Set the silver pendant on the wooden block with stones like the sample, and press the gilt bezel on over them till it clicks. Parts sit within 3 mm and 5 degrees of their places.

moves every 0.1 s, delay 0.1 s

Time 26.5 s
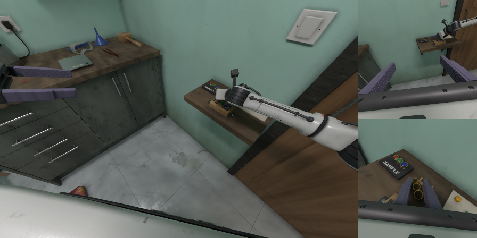C549 R567603383521557579598493479031e603557275 L420551330576536554559496420128e372569231

R501505500
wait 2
R499500500500500500483
hold
R500500500
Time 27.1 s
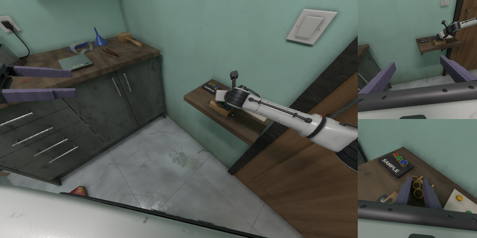C549 R567604383521557579598493479031e603557275 L420551330576536554559496420128e372569231

hold
hold
hold
R500496500
R500490500500500500490
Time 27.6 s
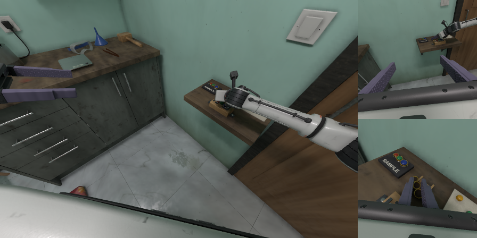C549 R567604383521557579598493479021e603557275 L420551330576536554559496420128e372569231

R500481499499498500500
R498475496498494501500
R495476492496490501500
R492481487495486501500
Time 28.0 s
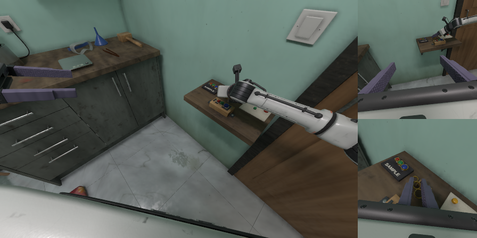C549 R566595382516559579599493485021e608552273 L420551330576536554559496420128e372569231

R489489483495484502500
R488496481495483502500
R488499481495483502500
R488500480495484502500
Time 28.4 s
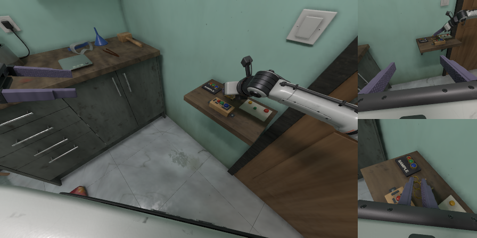C549 R562591375498564577600495507021e614548268 L420551330576536554559496419128e372569231

R488500480495485501500
R489501480495485501500
R490503482496487501500
R493506487497492501500
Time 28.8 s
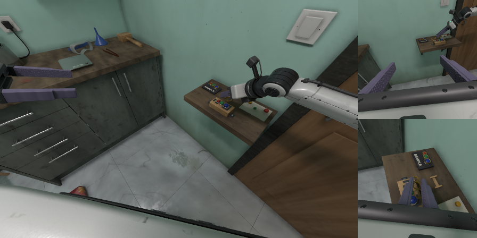C549 R556592365477570568594499533021e621545262 L420551330576536554559496420128e372569231

R496506493499496501500
R498504497
R499501499500499500500
hold
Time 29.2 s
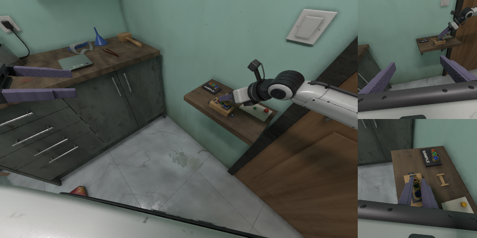C549 R555593362473570566592500538021e621546261 L420551330576536554559496420128e372569231

hold
R500502501
R500504501
R500505500
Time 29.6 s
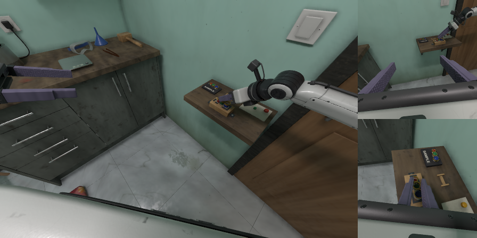C549 R555594363473571565592500539021e621546261 L420551330576536554559496420128e372569231

R500505500
R500505500
R500505500
R500504500
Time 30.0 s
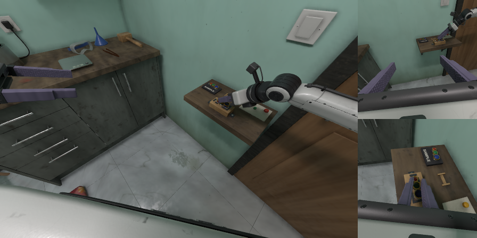C549 R555596363473570565592500539021e621547261 L420551330576536554559496420128e372569231

R500503500500500500510
R500501500500500500508
hold
hold
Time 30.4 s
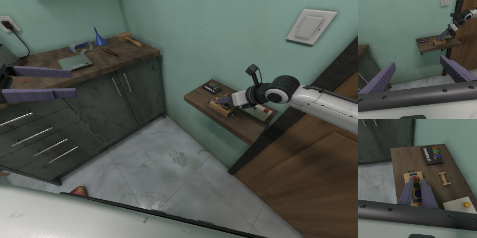C549 R555597363473570565592500539021e621547261 L420551330576536554559496420128e372569231

hold
R500500500
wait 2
R500497500
R500494500e501495500
Re501495500
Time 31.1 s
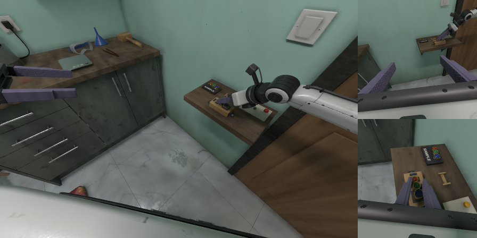C549 R555596363473570565592500539029e621546261 L420551330576536554559496420128e372569231

hold
R500499500
R500499500500500500489
hold
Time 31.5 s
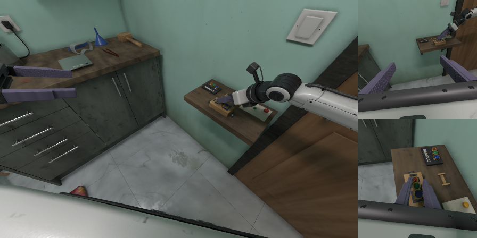C549 R555595363473571565592500539029e621546261 L420551330576536554559496420128e372569231

hold
hold
hold
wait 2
R500502500
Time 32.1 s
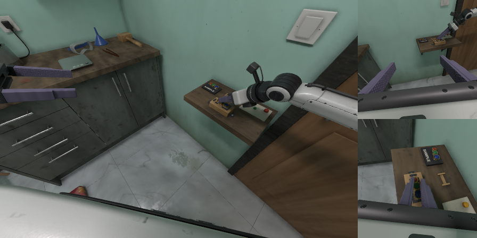C549 R555595363473571565592500539018e621546261 L420551330576536554559496420128e372569231

R500504500
R500505500
R500507500
R500510500
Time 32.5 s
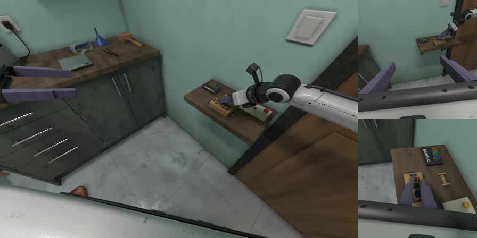C549 R555596363472570566592500539018e621546261 L420551330576536554559496420128e372569231

R500513500
R501515499
R502518498
R502521498
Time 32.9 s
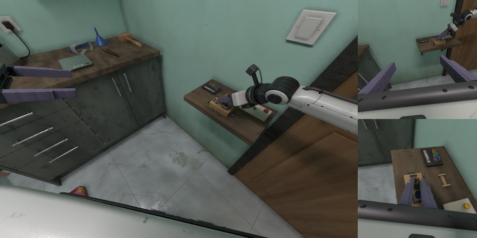C549 R554596364472568568592500539018e622547261 L420551330576536554559497420128e372569232

R502524497
R502526497
R503529497
hold
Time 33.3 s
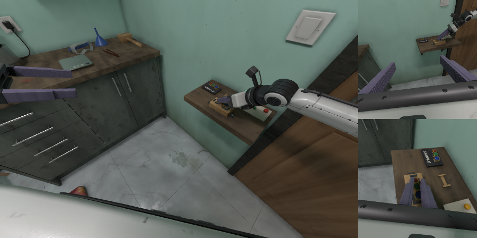C549 R554597364472567569592499539018e622548261 L420551330576535554559497420128e373569232

R503528498
R503528498
hold
R503527498
R503520498
R503513498
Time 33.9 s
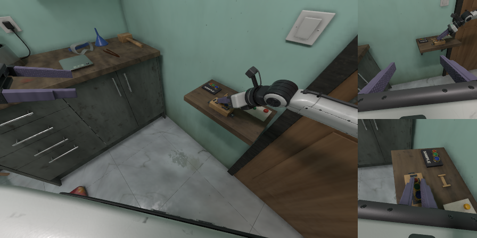C549 R554597364472567569592498539018e622548261 L420551330576535554559497420128e373569232

R503504498
R503497498496501500500
R502491499
R501484498499500500517
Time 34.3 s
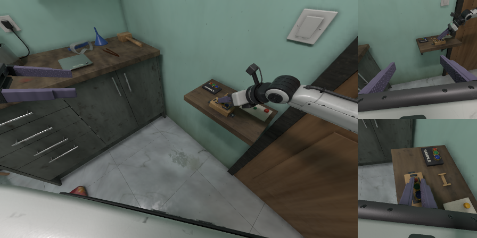C549 R555596363473570566592500539018e621546260 L420551330576536554559496420128e372569231

R500480491501500501500
R500477483503500501540
R500480471505500502540
R500484463506500503500
